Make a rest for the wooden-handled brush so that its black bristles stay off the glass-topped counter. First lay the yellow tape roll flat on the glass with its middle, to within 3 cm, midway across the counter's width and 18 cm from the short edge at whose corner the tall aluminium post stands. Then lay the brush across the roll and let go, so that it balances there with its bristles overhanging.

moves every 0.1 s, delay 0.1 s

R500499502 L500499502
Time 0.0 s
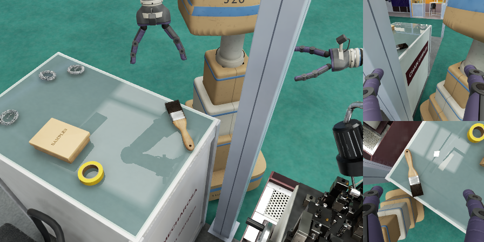C550 R484642431507594468400506496126t500426646i500574647e435566486 L597664452406528520519496598126t500575646i500426647e677629494

R500500502 L500501502
R500505501e503503500 L500505501e497510497
R501512501e504509501 L500511501e496519497
R500518501e504516501 L500518502e496526497
R500523502e502519499 L500523501e495528497
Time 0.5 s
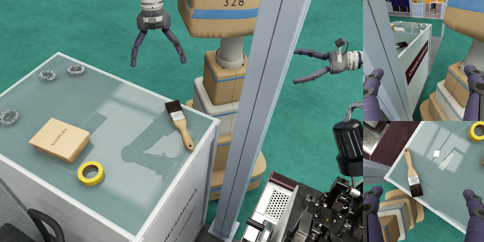C550 R484646431507594468400506496126t500426646i500574647e436568487 L597668452406528520519496598126t500575646i500426647e676633494

R500526502e502520497 L500526501e494528496
R500524501e502520498 L500525502e496526497
R500520501e502520499 L500521502e498524498
R501519502e502520499 L500520502e498524498
R501520502e502520499 L500519501e497524497
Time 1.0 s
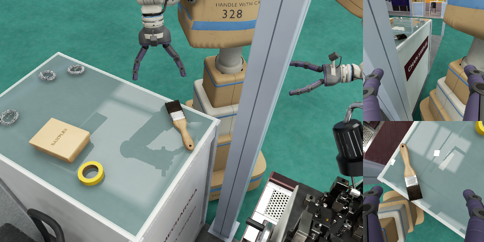C550 R484658431507594468400506496126t500426646i500574647e436579487 L597681452406528520519496598126t500575646i500426647e675648493

R500521501e502520499 L500521501e498525497
R500520501e502520499 L500520501e498524498
R500520501e502520499 L500520502e498524498
R500520502e502521498 L500520502e498525498
R500520502e501521499 L500520502e498525498
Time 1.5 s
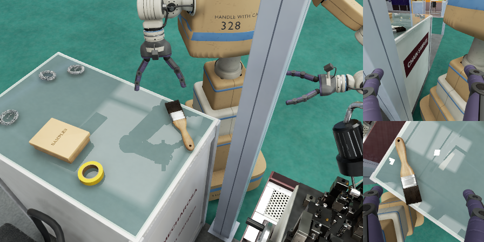C550 R484670431507594468400506496126t500426646i500574647e437590487 L597692452406528520519496598126t500575646i500426647e674661492

R500520502e502521499 L500521502e498525498
R500520501e502520499 L500520501e498525497
R500517501e502520500 L500517501e498525497
R500513501e502519502 L500513501e499524498
R500506501e502511501 L500506502e499515498
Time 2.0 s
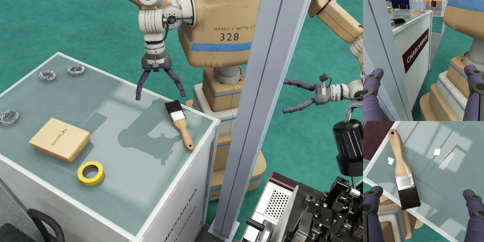C550 R484680431507594468400506496126t500426646i500574647e437601488 L597703452406528520519496598126t500575646i500426647e673674492

Re502503499 Le498506498
hold
hold
hold
hold
R495500496499499500500t500512500i500488500
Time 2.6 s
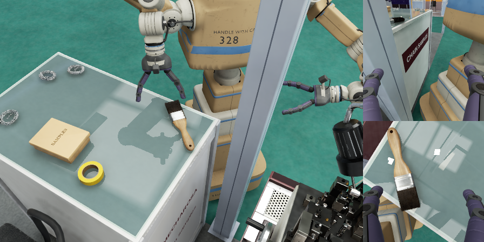C550 R483681431507594468400506496126t500426646i500574647e437604489 L597704452406528520520496598126t500575646i500426647e673679492

R488501490498497500500
R478501480496494499500t500511499i500489499
R470502472495492499500t500507499i500490499
R465503467493490499500t500506500i500496500
R462504464492489500500t500505500i500495500
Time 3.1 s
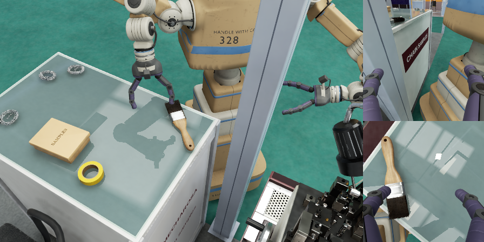C550 R476682423511593464401508489102t500440646i500559647e431611488 L597704452406528520520496598126t500575646i500426647e673679492

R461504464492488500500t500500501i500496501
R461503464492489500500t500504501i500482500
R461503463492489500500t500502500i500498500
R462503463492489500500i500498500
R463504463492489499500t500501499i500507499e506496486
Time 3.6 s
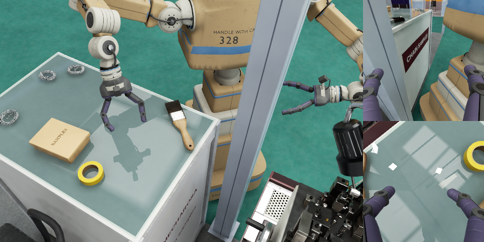C550 R456685403521587456406507467084t500446647i500546647e424625486 L597704452406528520519496598126t500575646i500426647e673679492

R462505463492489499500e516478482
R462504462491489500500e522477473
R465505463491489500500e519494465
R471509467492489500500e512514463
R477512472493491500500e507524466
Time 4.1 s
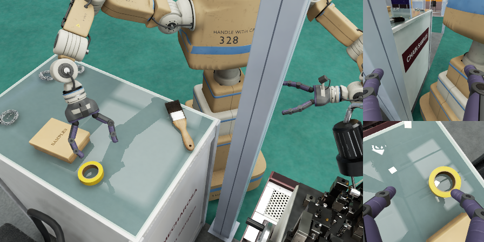C550 R437688384532581451414503449089t500447646i500553646e431619475 L597704452406528520519496598126t500575646i500426647e673679492

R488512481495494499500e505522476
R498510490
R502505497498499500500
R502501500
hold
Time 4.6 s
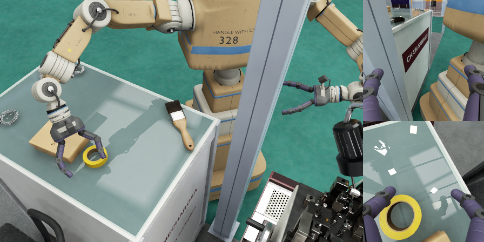C550 R430694374538578450420501440089t500447646i500553646e433627464 L597704452406528520520496598126t500575646i500426647e673679492

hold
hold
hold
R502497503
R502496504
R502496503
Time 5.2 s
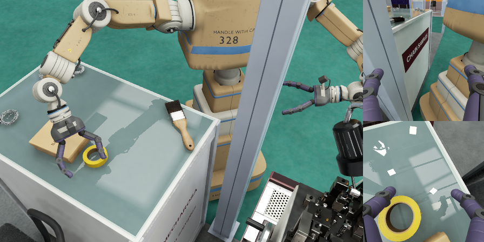C550 R431694374538577449420500441089t500447646i500553646e433627465 L597704452406528520520496598126t500575646i500426647e673678492

hold
hold
R501497506500496500500
R501496511500492500500
R500496516500486501500
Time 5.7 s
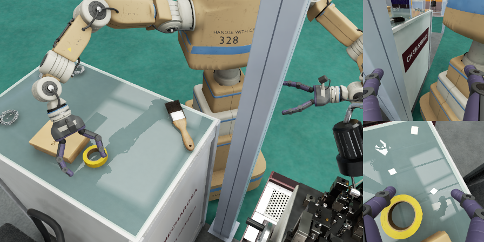C550 R431694375539577451422500438089t500447646i500553646e433627465 L597704452406528520520496598126t500575646i500426647e673678492

R500497518501481501500
R501499520501477501500
R501503520501478500500t500501500i500499500
R502509520500484500500e498522493
R503514517500492500500e497513499
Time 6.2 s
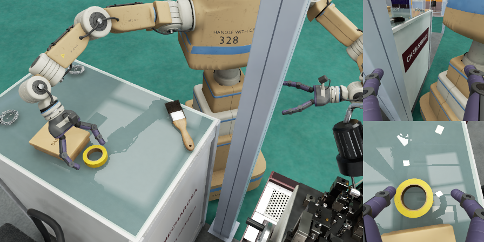C550 R431695384553579468447500415089t500447646i500553646e433632462 L597704452406528520520496598126t500575646i500426647e673678492

R505515511e498509499
R506514505e499509497
R504509502e501508496
hold
hold
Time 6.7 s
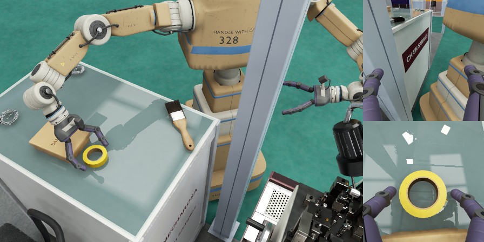C550 R432702387554579470451500413088t500448646i500552646e432637461 L597704452406528520520496598126t500575646i500426647e673679492

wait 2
Rt500505500i500493500
Rt500511500i500487500
Ri500487500
Rt500508500i500487500
Rt500494500i500499500
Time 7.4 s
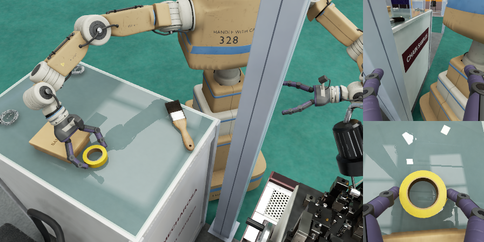C550 R432702387554579470451500413069t500456646i500542646e432637461 L597704452406528520520496598126t500575646i500426647e673678492

Rt500501500i500490499
Rt500509500i500482498
Rt500515499i500475496
Rt500515499i500478496
Rt500520497i500474494
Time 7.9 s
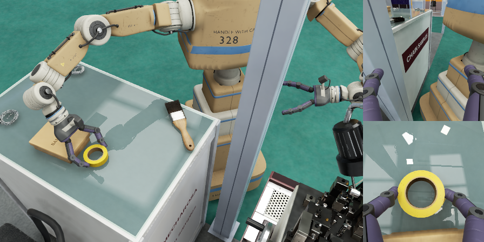C550 R432702387554579470451500413066t500455646i500537646e432637461 L597704452406528520520496598126t500575646i500426647e673678492

hold
hold
Rt500518498i500473494
R501496502
R502491503
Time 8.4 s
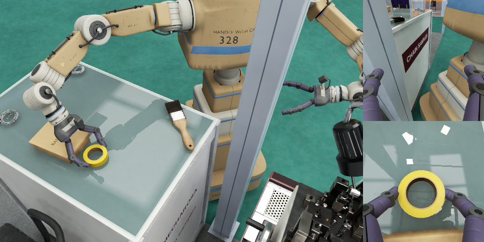C550 R432702387554579470451500413065t500456646i500537646e432637461 L597704452406528520520496598126t500575646i500426647e673678492

R504484503e502494500
R515478506500503501500e506478500
R527476509500507500500
R539480514500509499500
R544487517500510499500
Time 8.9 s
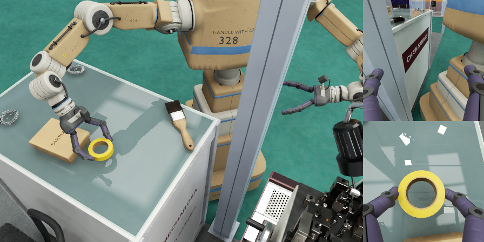C550 R439694389552579466445500416065t500456646i500537646e435627462 L597704452406528520520496598126t500575646i500426647e673679492

R545495519500511500500
R544501518500511500500e535461505
R538507515500510500500e521475509
R529511512501507500500e508487508
R518513508501504500500e500497503
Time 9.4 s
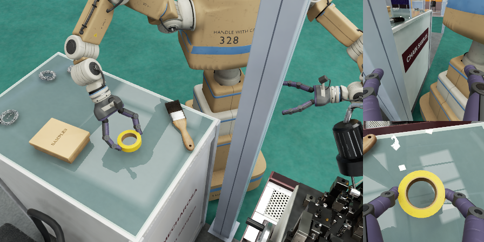C550 R460694396544578456430499428065t500456646i500537646e452603464 L597704452406528520520496598126t500575646i500426647e673679492

R508511505e495504499
R503507503
hold
hold
hold
R500502501
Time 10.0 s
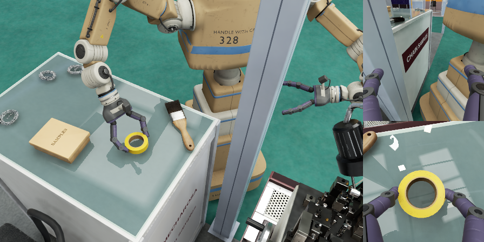C550 R464699398543579456429500430065t500456646i500537646e452603465 L597704452406528520520496598126t500575646i500426647e673679492

R500507501e493507498
R500507501e491508500
R501504501e492506501
Re496504499
hold
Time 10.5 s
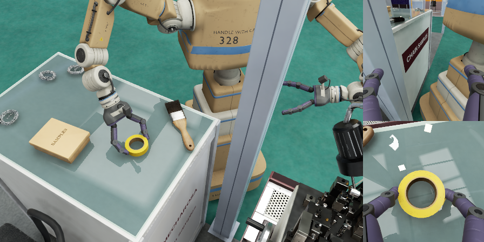C550 R464702398543579456429500430065t500456646i500537646e449605466 L597704452406528520520496598126t500575646i500426647e673679492

hold
Rt500514499i500479496
Rt500505500i500493499
Rt500499500i500501500
Rt500497500i500503500
Rt500495500i500504500
Rt500491500i500512500
Rt500495500i500510500
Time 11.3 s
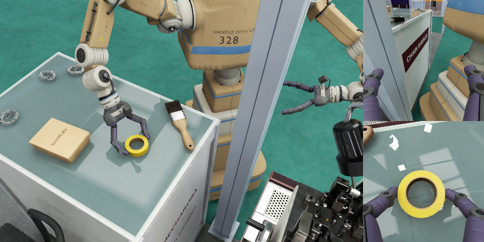C550 R464702398543579456429500430072t500452646i500541647e449605466 L597704452406528520520496598126t500575646i500426647e673679492

Rt500500499
Rt500503500i500502500
hold
R501497502
R501491502e498498505
R501482503e495494513
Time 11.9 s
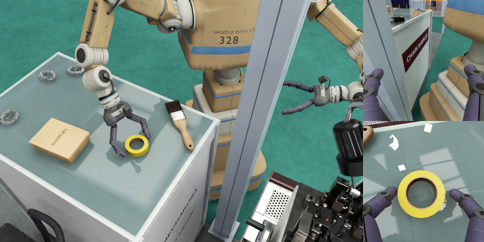C550 R464702398543579456429500430084t500450646i500550647e449605466 L597704452406528520520496598126t500575646i500426647e673679492

R507470508500499500500e495488524
R514463515500497500500t500497500i500503500e495484533
R523467525500495500500e495485537
R531475534501494501500t500497500e494488537
R536486539501494501500e492494534
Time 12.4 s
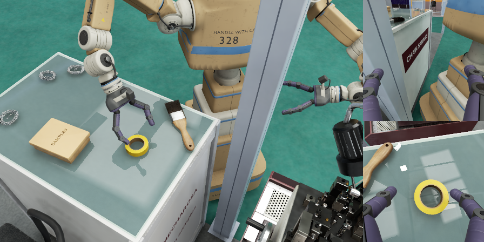C550 R469689403545578457431500427088t500448646i500552647e446598480 L597704452406528520520496598126t500575646i500426647e673679492

R537494540501494501500e488501529
R538500541502493501500e485508524
R537503539502493501500e483512517
R531509533501494501500e481516507
R525513527501495500500e481520498
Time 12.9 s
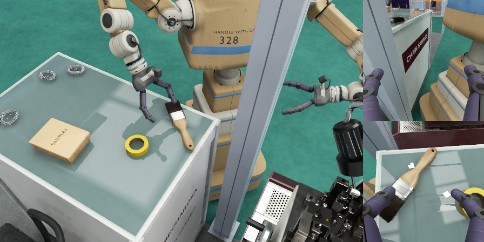C550 R488686423548580464440500420090t500446646i500553647e440599496 L597704452406528520520496598126t500575646i500426647e673679492

R514515516501497500500e483520491
R507514507e489516489
R502508502500499500500e495507491
Re499502495
hold
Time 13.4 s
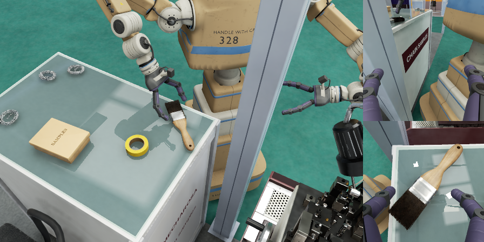C550 R495693430549580467444500417090t500446646i500553647e432607494 L597704452406528520520496598126t500575646i500426647e673679492

hold
hold
hold
R499499501
hold
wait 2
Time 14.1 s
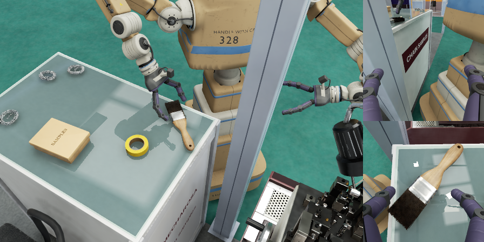C550 R495693430549580467444500417090t500446646i500553647e432607494 L597704452406528520520496598126t500575646i500426647e673679492

R502503499
R505508498500500501500t500501500i500499500
R505513497
R504514498t500501500
R503513499
R502511500
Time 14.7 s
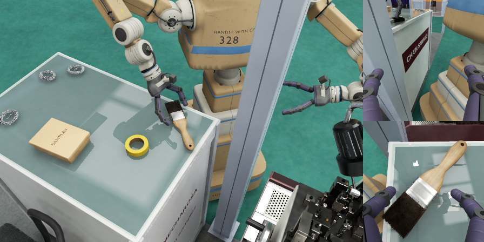C550 R496699428549581467444500417089t500447646i500552647e432610488 L597704452406528520520496598126t500575646i500426647e673679492

R501506501
hold
hold
hold
Rt500511500i500488500
hold
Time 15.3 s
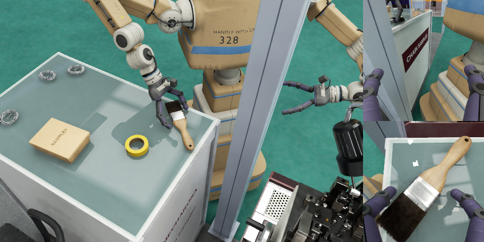C550 R497702428549581467444500417088t500447646i500552647e431612485 L597704452406528520520496598126t500575646i500426647e673679492

Rt500509500i500488500
Rt500505500i500488500
Rt500504500i500488500
Rt500505500i500492500
Ri500495499
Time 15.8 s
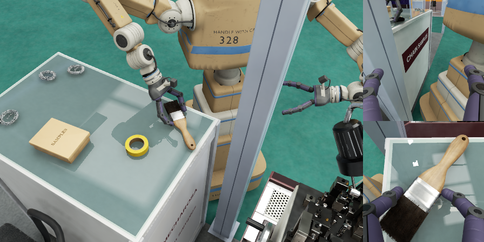C550 R497702428549581467444500417059t500459646i500535647e431612485 L597704452406528520520496598126t500575646i500426647e673679492

Rt500516497i500479494
Rt500524494i500467488
Rt500525493i500466487
Rt500525493i500465486
Rt500525493
